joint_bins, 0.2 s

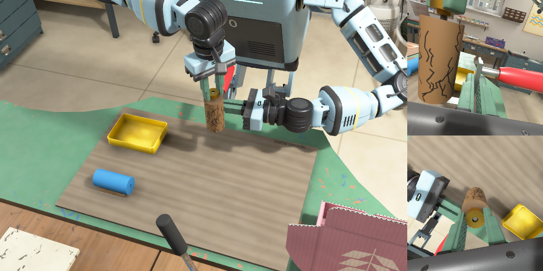R joints 137 3 -97 79 -65 89 23, 473 49 246, -1 2 -100, 78 -63 -2, 27. L joints 61 51 -56 119 139 -28 102, 418 44 153, 10 -100 0, -99 -10 2, 5. Torso joints 431. Base. Camera 1274 377 991, -63 -29 -72, -35 93 -7

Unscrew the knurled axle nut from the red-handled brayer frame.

121 128 138 128 119 136 47 0 128 128 128 128 128 128 128 0 128 128 128 128
